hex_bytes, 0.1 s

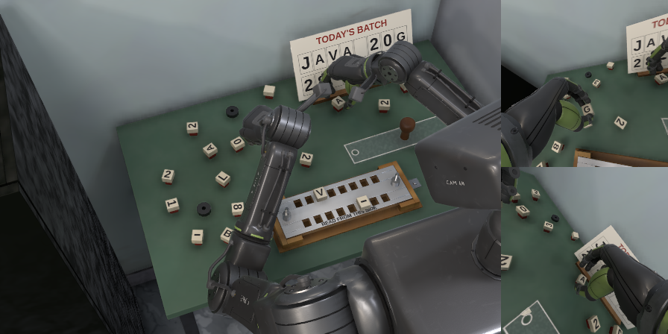R 146 1051 937, -7 99 8, -71 -11 70, 35, tips 15 22 124, 24 72 125, 6 72 125, -10 40 66, -21 39 59. L 0 1018 802, 18 97 18, 67 1 -74, 20, tips 15 -28 124, 24 -63 125, 6 -64 125, -10 -43 56, -22 -42 51. Base. Camera 1130, -4 81 58, 100 5 0

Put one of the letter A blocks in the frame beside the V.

7A48388597F57FF895A108008008008008008008008008008008008008008008008B58F18277C6801887F0D800800800800800800800800800800800800800800800800800800
